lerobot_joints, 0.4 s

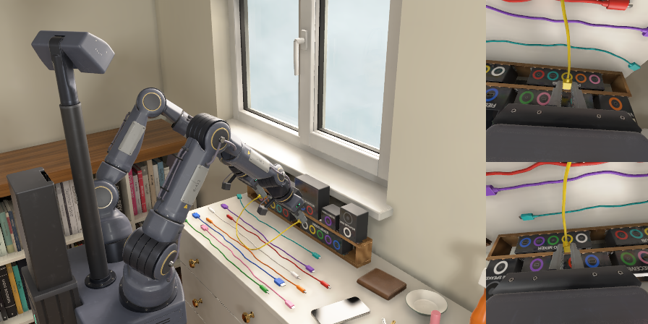R joints -29 43 -24 94 -27 19 32, 616 -123 100, 54 1 -84, -1 100 0, 13. L joints -13 41 2 93 -62 30 61, 613 106 102, 54 1 -84, -1 100 0, 17. Torso joints 512. Base. Camera -311 -1281 927, 48 79 -39, 84 -54 -4
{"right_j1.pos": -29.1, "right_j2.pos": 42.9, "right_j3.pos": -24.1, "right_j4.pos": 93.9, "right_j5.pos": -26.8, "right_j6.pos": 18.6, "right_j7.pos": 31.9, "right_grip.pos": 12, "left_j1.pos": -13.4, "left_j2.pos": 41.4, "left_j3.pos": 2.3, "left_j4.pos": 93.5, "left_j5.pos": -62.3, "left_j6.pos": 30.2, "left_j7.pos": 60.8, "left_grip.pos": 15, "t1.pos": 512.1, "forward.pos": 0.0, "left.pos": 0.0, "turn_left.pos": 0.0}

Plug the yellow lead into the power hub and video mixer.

{"right_j1.pos": -27.3, "right_j2.pos": 50.1, "right_j3.pos": -25.4, "right_j4.pos": 92.8, "right_j5.pos": -26.5, "right_j6.pos": 12.0, "right_j7.pos": 33.5, "right_grip.pos": 0, "left_j1.pos": -14.8, "left_j2.pos": 47.8, "left_j3.pos": -3.2, "left_j4.pos": 92.5, "left_j5.pos": -67.8, "left_j6.pos": 23.8, "left_j7.pos": 67.9, "left_grip.pos": 0, "t1.pos": 512.3, "forward.pos": 0.0, "left.pos": -0.1, "turn_left.pos": 0.0}
